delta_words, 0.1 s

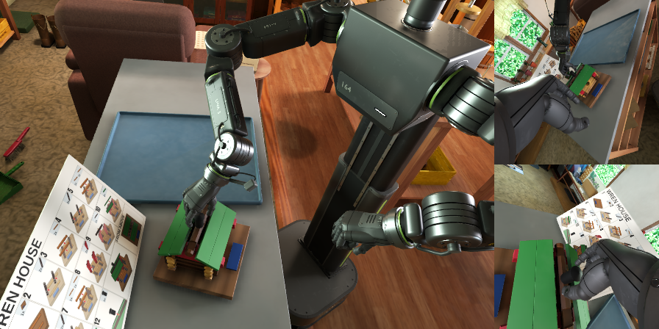R -42 687 459, -2 100 0, -76 -2 -65, 28, tips 12 11 104, 12 68 105, 5 36 62, -8 34 55, -18 33 50. L 251 535 319, -3 100 -3, 85 1 -53, 17, tips 12 -18 104, 12 -60 105, 6 -36 62, -8 -34 55, -18 -33 50. Base. Camera 861, 8 72 69, 99 -11 0

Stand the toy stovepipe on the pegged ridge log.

R right 1 up 24 away 1 open 5t500497500i500503500m500500500l500500500 L right 0 close 1t500500500i500500500m500500499r500500499l500500500 B500500500
